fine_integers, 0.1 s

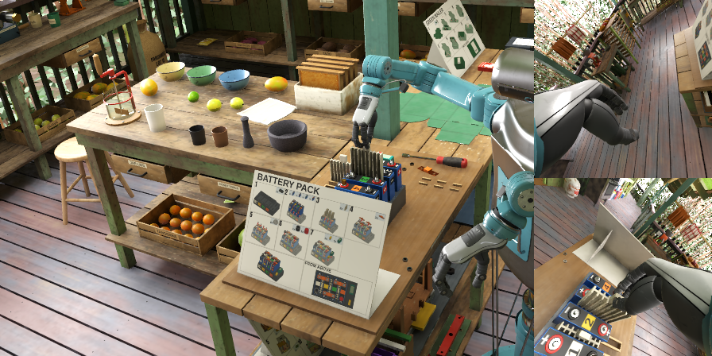R 454 -287 1133, 0 1 -100, 71 71 1, 5, tips 14 36 124, 22 55 125, 3 57 125. L 449 431 1196, 0 0 -100, -100 -1 0, 43, tips 15 -18 125, 21 -76 126, 5 -76 126. Base. Camera 826 1328 2036, -4 -86 -51, -99 12 -12
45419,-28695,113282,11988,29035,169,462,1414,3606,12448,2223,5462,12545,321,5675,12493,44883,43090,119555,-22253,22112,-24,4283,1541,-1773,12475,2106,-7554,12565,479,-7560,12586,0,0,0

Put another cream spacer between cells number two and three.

45221,-28948,112883,11982,29020,556,0,1812,5507,11748,1976,4213,12053,421,5078,12295,44912,43129,119529,-22255,22109,-15,4278,1534,-1785,12475,2103,-7559,12563,477,-7564,12582,-7,-3,-1
